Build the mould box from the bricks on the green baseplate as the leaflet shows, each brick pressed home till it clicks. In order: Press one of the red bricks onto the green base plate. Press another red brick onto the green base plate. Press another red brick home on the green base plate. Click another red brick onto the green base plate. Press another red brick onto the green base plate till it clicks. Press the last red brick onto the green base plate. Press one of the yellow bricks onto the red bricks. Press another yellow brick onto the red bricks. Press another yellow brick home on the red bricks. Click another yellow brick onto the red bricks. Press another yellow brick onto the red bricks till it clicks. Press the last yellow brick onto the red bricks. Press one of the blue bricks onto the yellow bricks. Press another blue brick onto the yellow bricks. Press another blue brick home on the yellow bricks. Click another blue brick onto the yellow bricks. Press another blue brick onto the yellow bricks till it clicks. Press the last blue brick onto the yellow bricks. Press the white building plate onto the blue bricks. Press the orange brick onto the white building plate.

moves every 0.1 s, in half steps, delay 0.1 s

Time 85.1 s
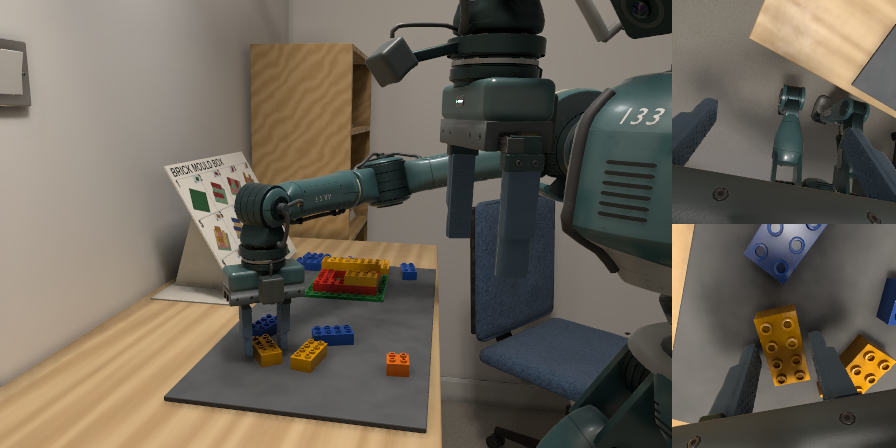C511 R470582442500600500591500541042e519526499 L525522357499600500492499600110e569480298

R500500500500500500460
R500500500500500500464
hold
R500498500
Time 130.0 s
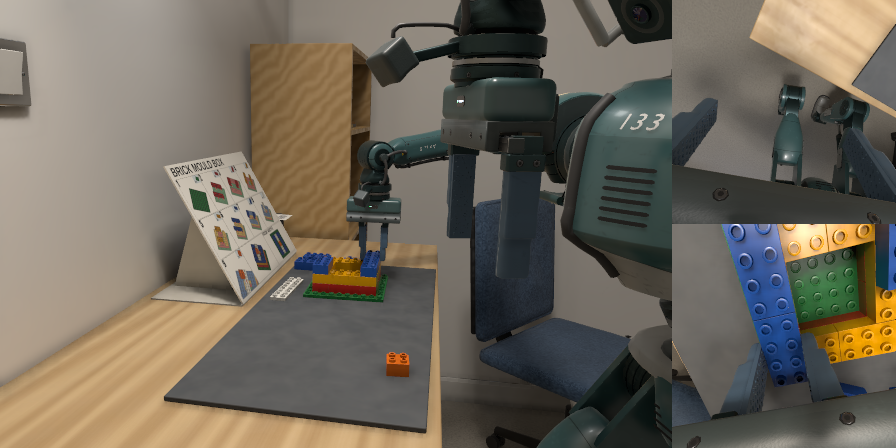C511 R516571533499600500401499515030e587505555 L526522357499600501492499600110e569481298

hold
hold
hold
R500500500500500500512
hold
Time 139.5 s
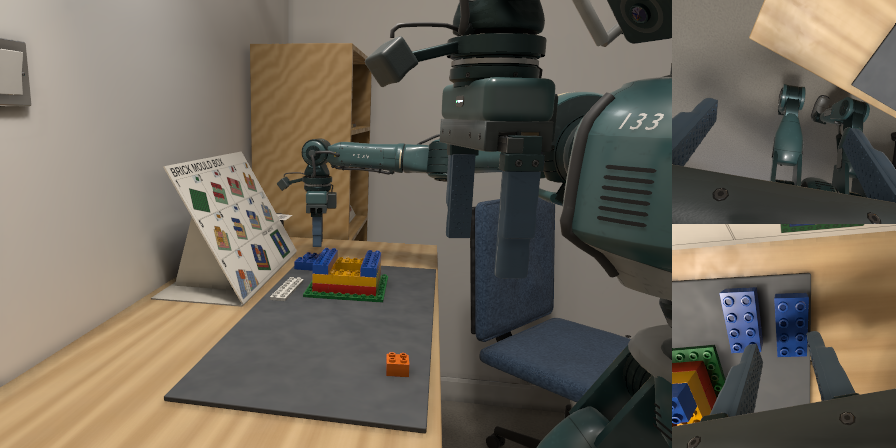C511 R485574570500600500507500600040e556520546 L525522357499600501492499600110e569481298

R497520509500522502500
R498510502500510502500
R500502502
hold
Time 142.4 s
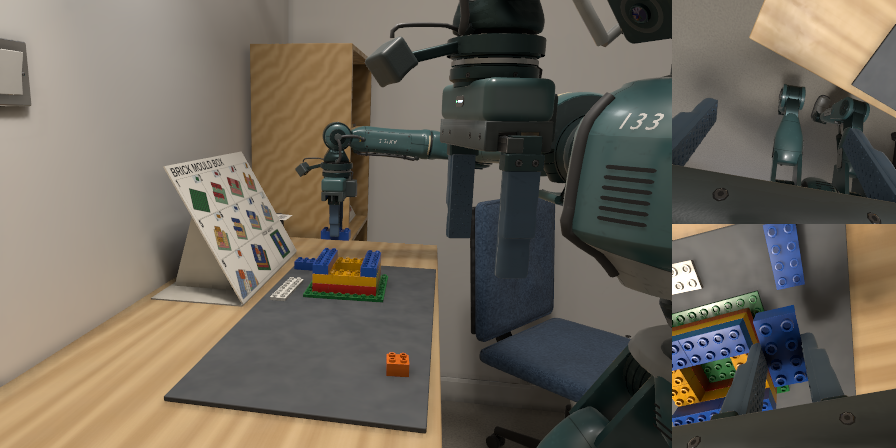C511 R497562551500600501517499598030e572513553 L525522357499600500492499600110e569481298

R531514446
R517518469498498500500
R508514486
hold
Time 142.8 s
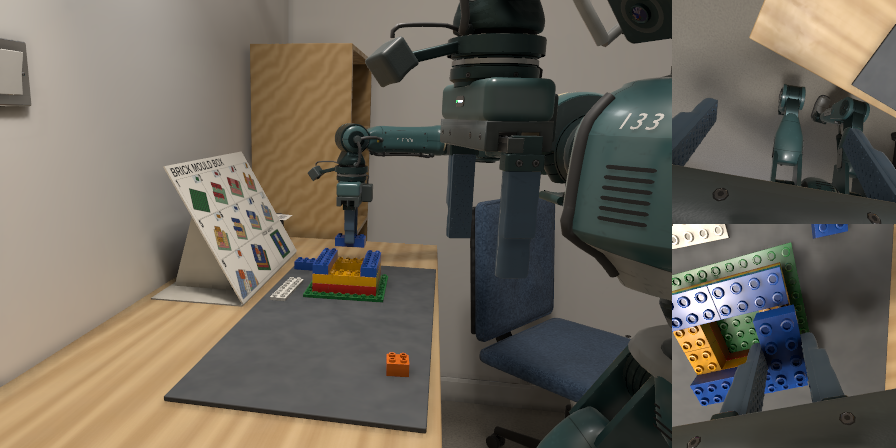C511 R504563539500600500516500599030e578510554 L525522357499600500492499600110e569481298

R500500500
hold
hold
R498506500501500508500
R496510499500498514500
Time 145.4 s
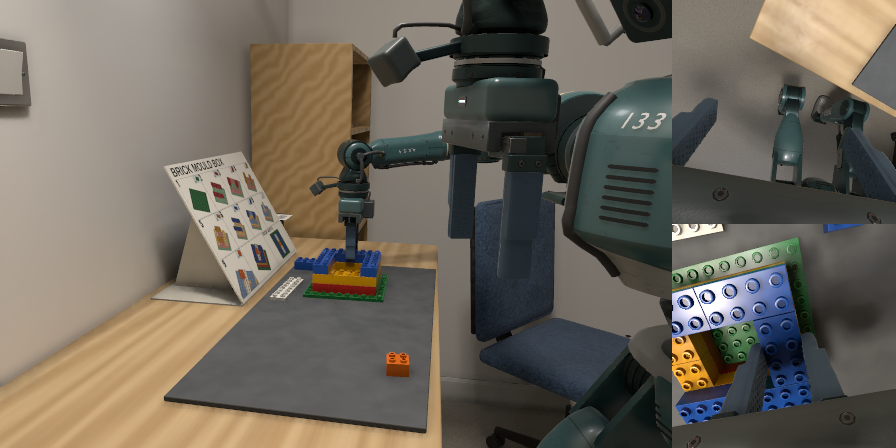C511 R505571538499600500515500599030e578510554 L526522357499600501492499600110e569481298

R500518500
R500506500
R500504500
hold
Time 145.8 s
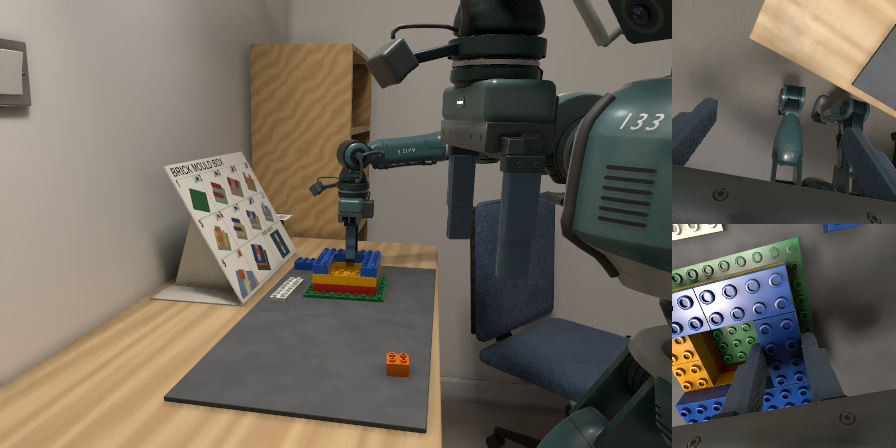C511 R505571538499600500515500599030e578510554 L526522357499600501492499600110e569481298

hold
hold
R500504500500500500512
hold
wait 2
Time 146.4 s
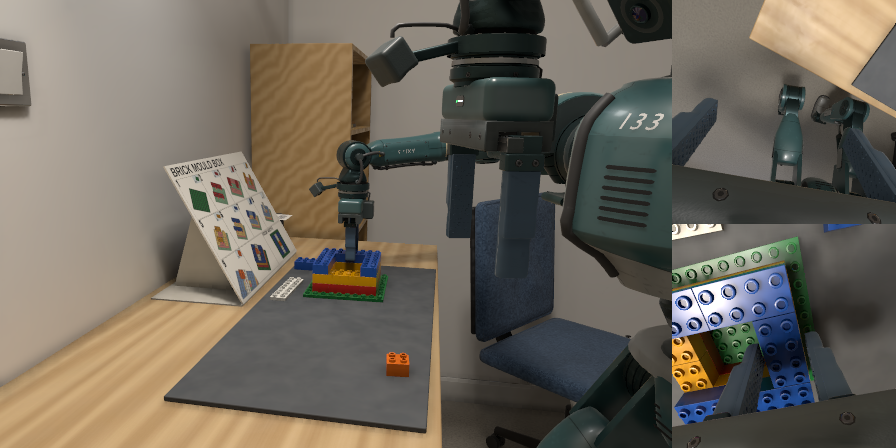C511 R505572538499600500515500599042e578510554 L525522357499600500492499600110e569481298

R498492500
R498478500500500498500
R491460508
R477442520500502500500
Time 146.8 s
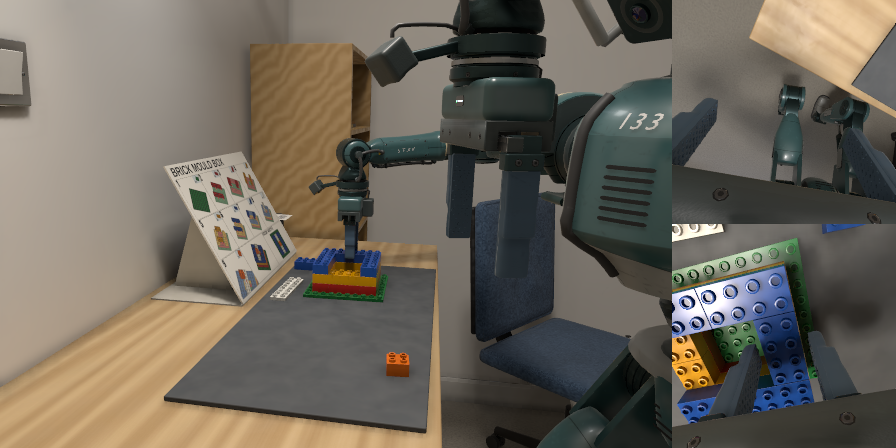C511 R504570538500600500515500599042e578510554 L525522357499600500492499600110e569481298

R460448537
R443476555502504500500
R433510560e434526481
R433536560500502500500e435524477
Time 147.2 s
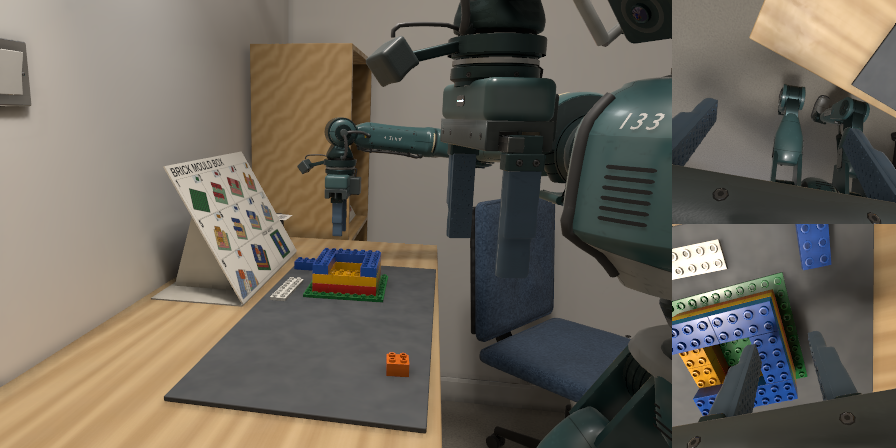C511 R496560546500600500517500598042e570514552 L526522357499600500492499600110e569481298

R441552555500502500500
R453568545502502500500
R467564530502502502500
R483546517502502502500
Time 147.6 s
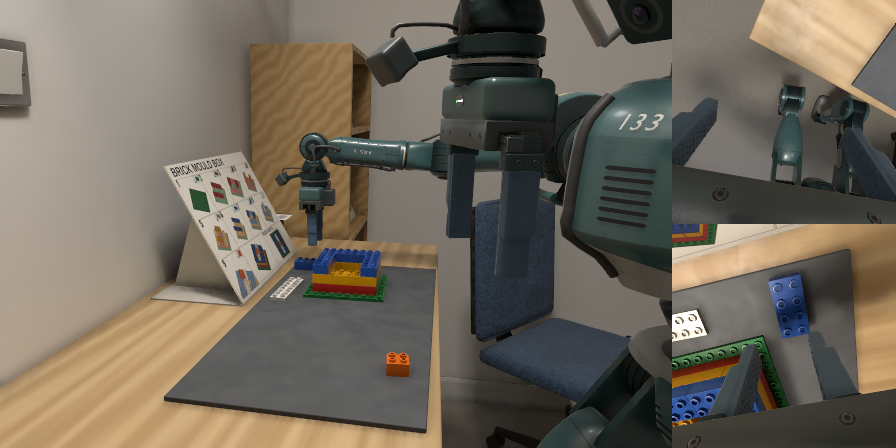C511 R483570558501600499519501598042e557520546 L525522357499600500492499600110e569481298

R492528510
hold
hold
hold
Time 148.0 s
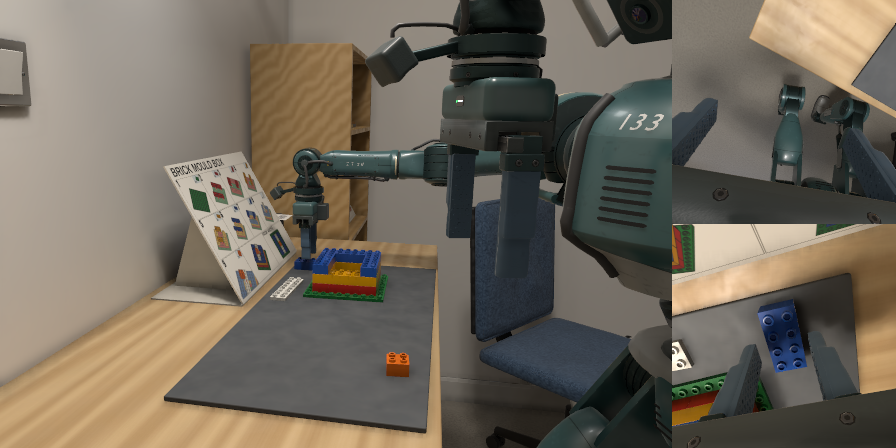C511 R480577560500600500520500598042e554522544 L525522357499600500492499600110e569481298

R500508500
R500516500
R500520500
R502522500
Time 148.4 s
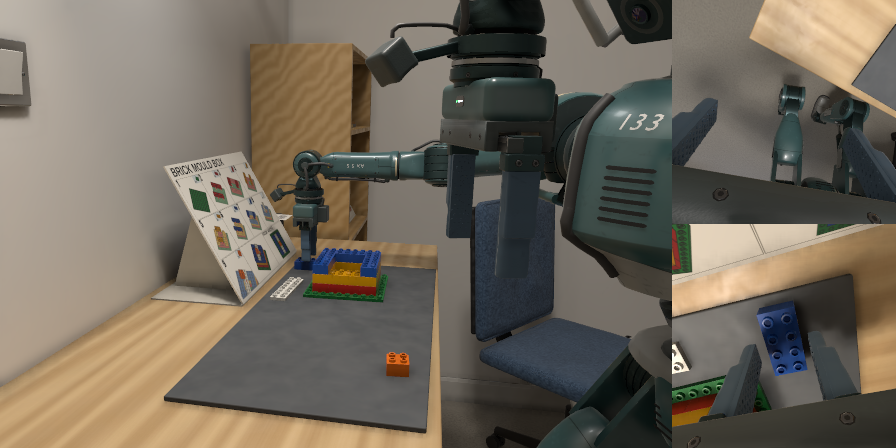C511 R480579560500600500520500598042e554522544 L525522357499600500492499600110e569481298

R502518500
R500510500
hold
hold
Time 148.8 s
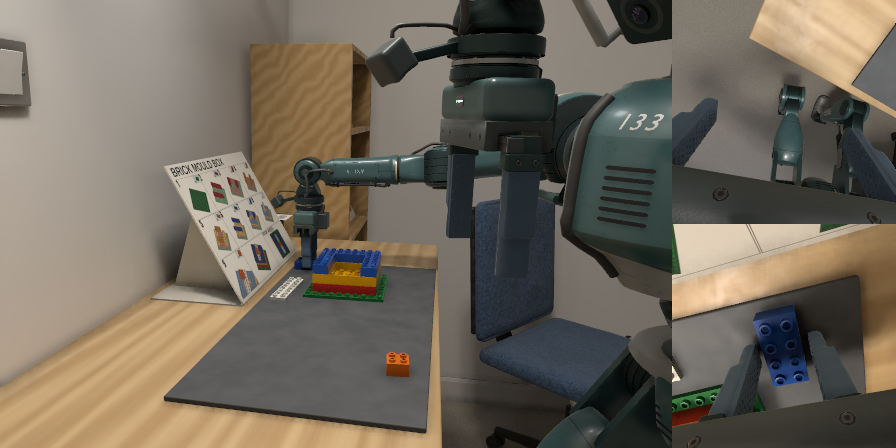C511 R481583560500600500520500598042e554524544 L525522357499600500492499600110e569481298

R500500500500502500460
R500500500500502500460
R500500500500500500463
hold
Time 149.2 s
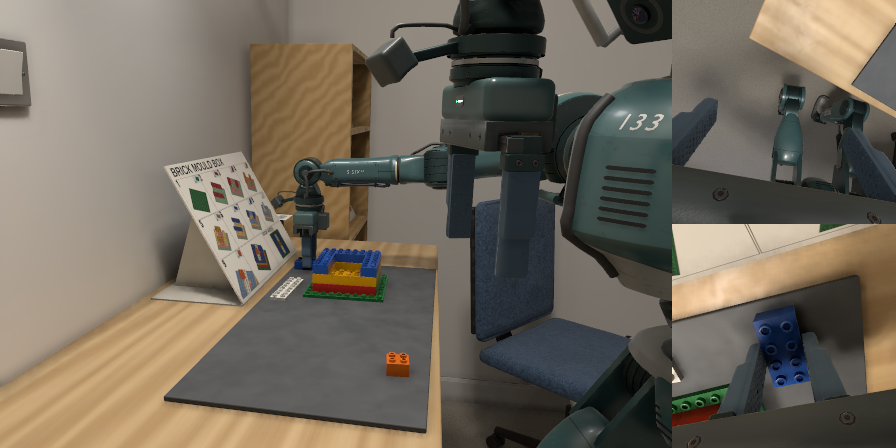C511 R480583560500600500521500598031e554524544 L525522357499600500492499600110e569481298

R500498500
R500484500
R500464498
R501436494
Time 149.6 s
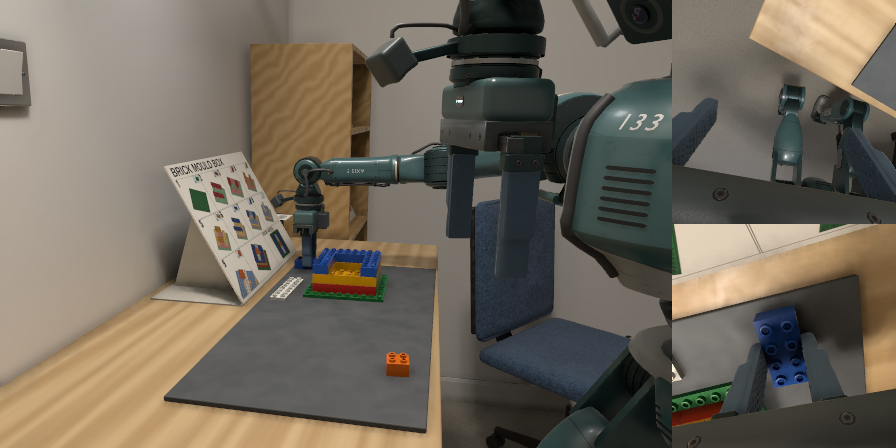C511 R481581560500600500521500598030e554523544 L525522357499600500492499600110e569481298

R506416487500498500500
R519418460
R531436432500498498500
R538460414500496498500
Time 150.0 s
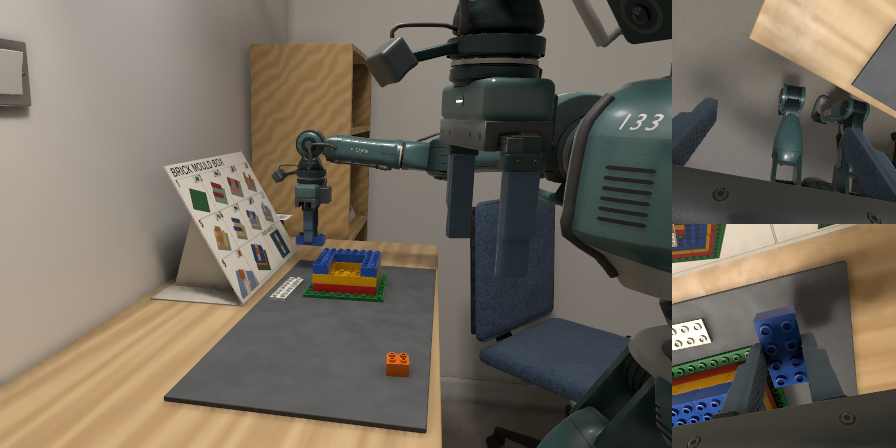C511 R482565556499600500520500598030e557518547 L525522357499600500492499600110e569481298

R542480403
R544496401498498498500
R544506401498496498500
R542516401
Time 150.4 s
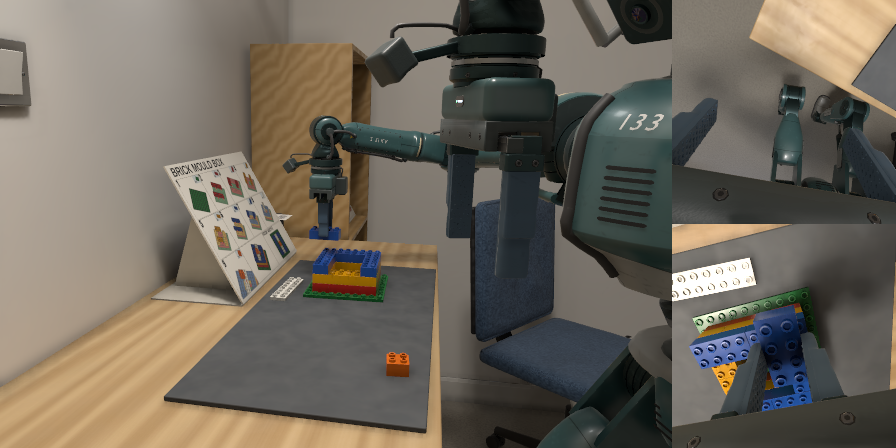C511 R492559536500600501517499598030e564516550 L525522357499600500492499600110e569481298

R539520410498498500500
R529520434
R517516460
R508510478
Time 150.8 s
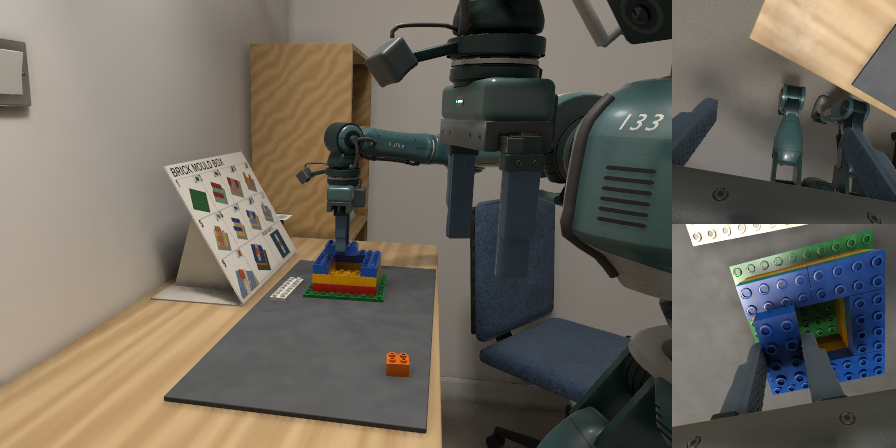C511 R500562517499600501516500599030e567516551 L526522357499600500492499600110e569481298

hold
hold
hold
R502508500499498494500
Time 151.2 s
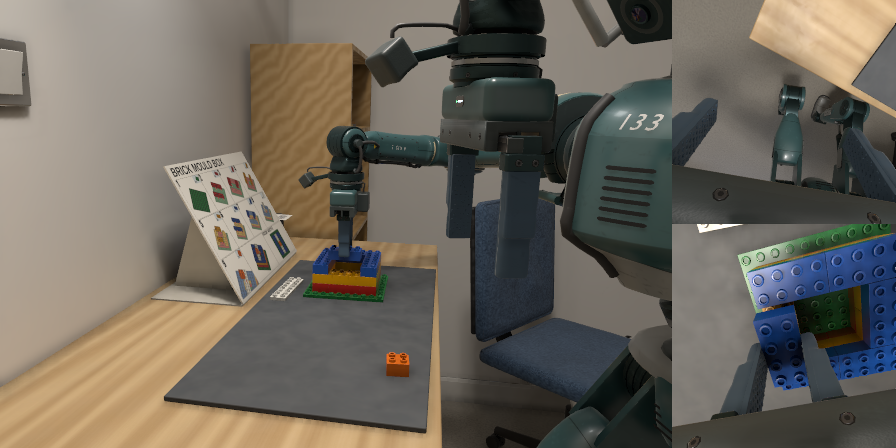C511 R501564514500600500516500599030e566517551 L525522357499600500492499600110e569481298

R504514497498498488500
R502514498498500490500
R500510500
R498506502
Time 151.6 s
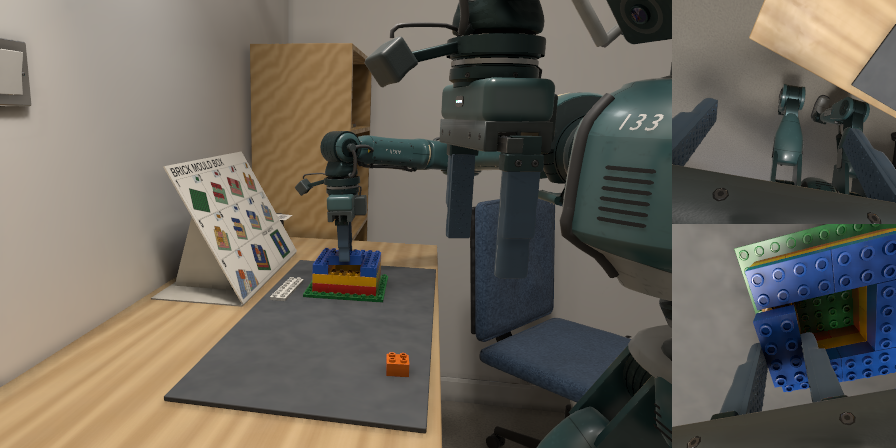C511 R501566514506600499515500599030e564518550 L525522357499600500492499600110e569481298

R496504501
R496504501501500506500
R500506500502500510500
R502508500502500510500
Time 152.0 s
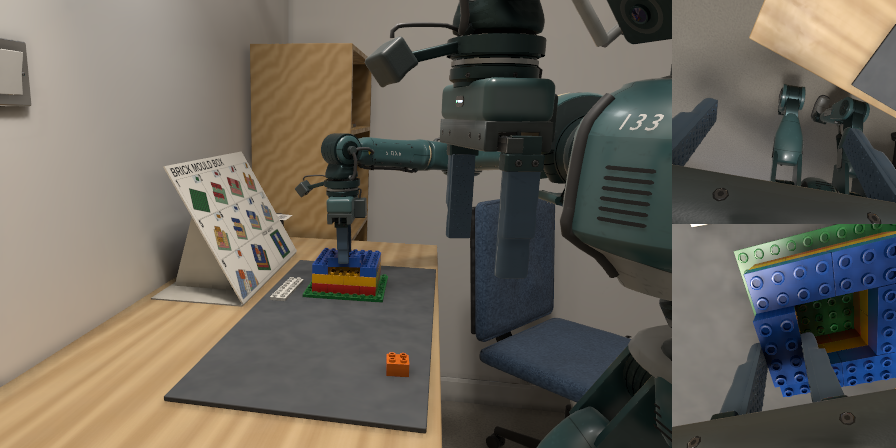C511 R501567514503600499515500599030e565518550 L525522357499600501492499600110e569481298

R502510500
hold
hold
hold
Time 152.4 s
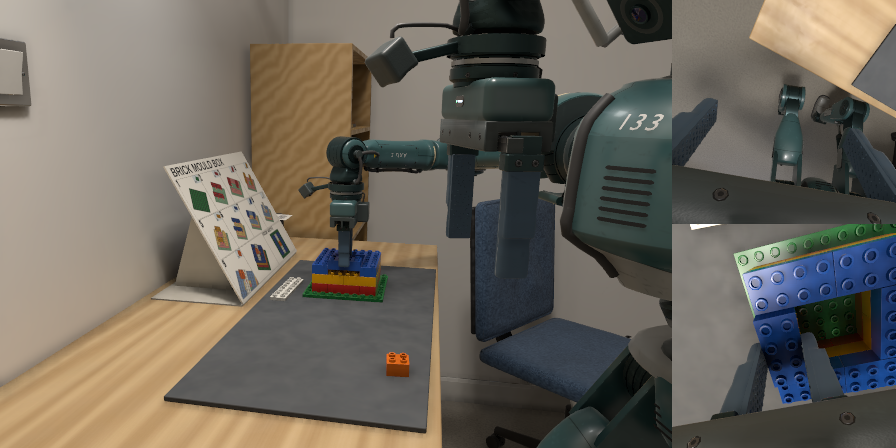C511 R501569514500600500515500599030e567517551 L525522357499600501492499600110e569481298

R500504500
R500510500500502500500
R500512500
R498510500
R498514500
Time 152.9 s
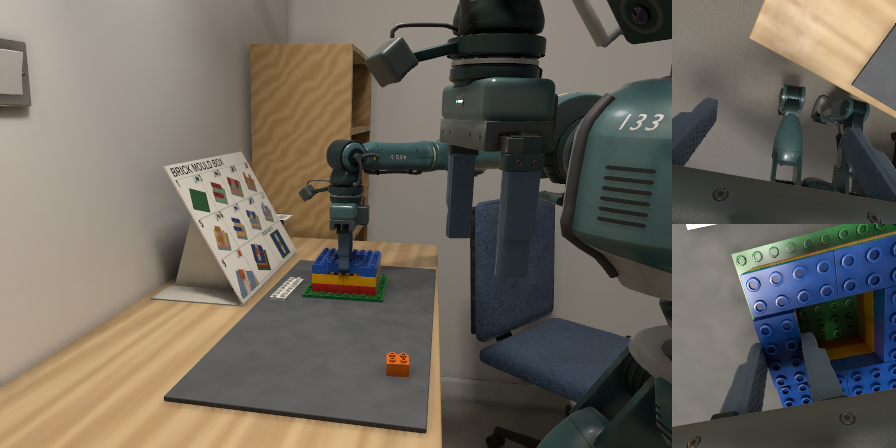C511 R501570514500600500516500599030e567518551 L525522357499600500492499600110e569481298

R500520500
R500524500
R500528500
R500528500
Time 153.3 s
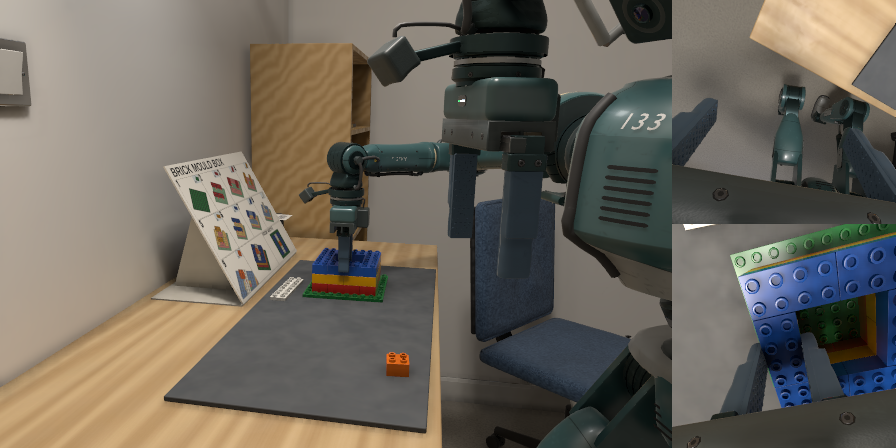C511 R501571514499600500516500599030e567518551 L526522357499600501492499600110e569481298

R500530500
R500518500
R500506500
R500504500
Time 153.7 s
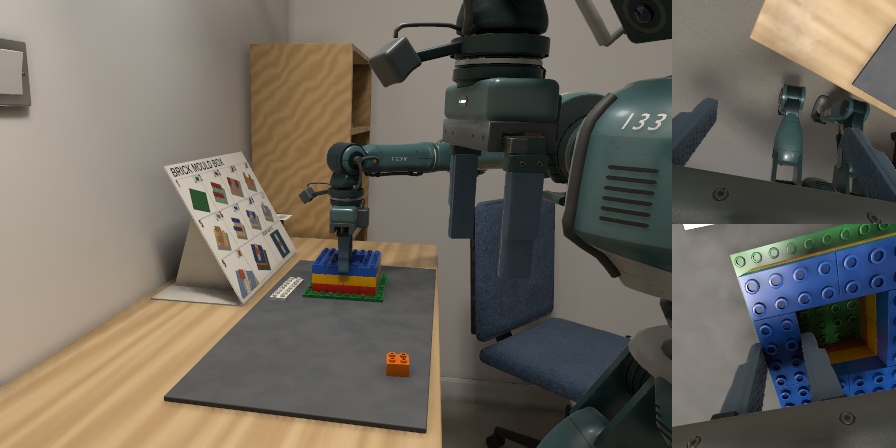C511 R501571514500600500516500599030e567518551 L526522357499600501492499600110e569481298

hold
hold
hold
R500500500
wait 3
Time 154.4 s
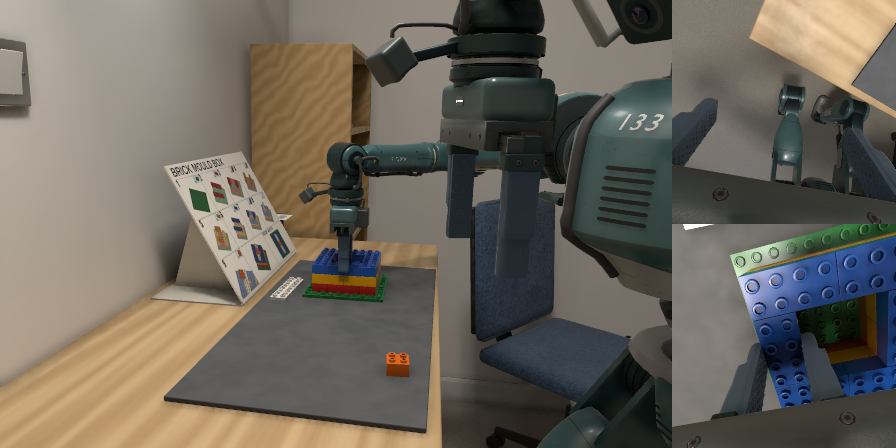C511 R501571514500600500516500599030e567518551 L525522357499600500492499600110e569481298

R500500500500500500512
hold
hold
hold
hold
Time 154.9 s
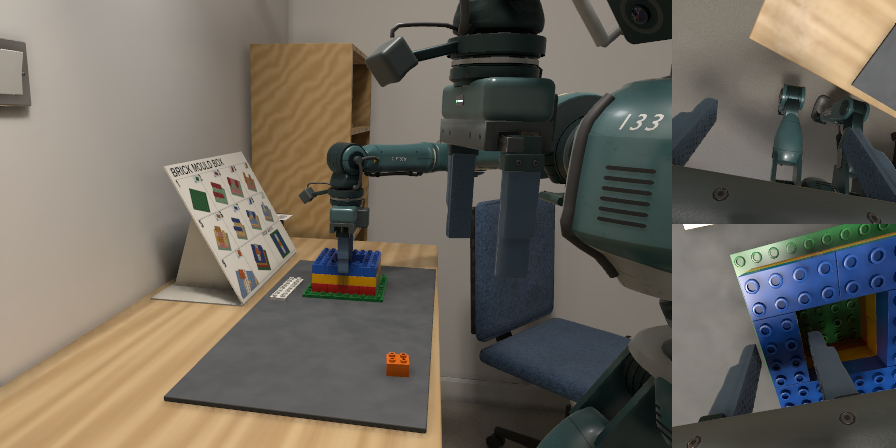C511 R501571514500600500516500599042e567518551 L525522357499600500492499600110e569481298

R498494500500494500500
R498484500500484500500
R494466501500470500500
R486450502500454500500
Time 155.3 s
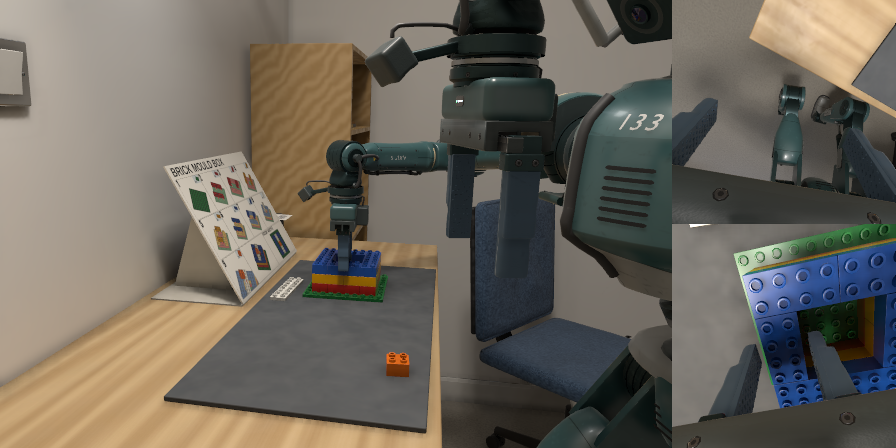C511 R501570514500600500510500599042e567518551 L525522357499600500492499600110e569481298

R470444505500446498500
R457448508500440498500
R443466510500438500500
R433488512500438500500
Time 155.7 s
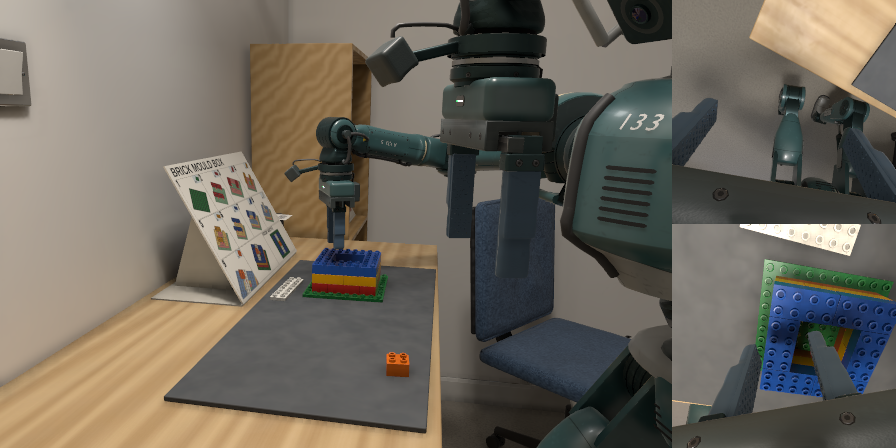C511 R495558516500600500471500596042e561518548 L525522357499600500492499600110e569481298

R433512512500438500500
R437532511500438500500
R445548510500438502500
R457560508500438502500
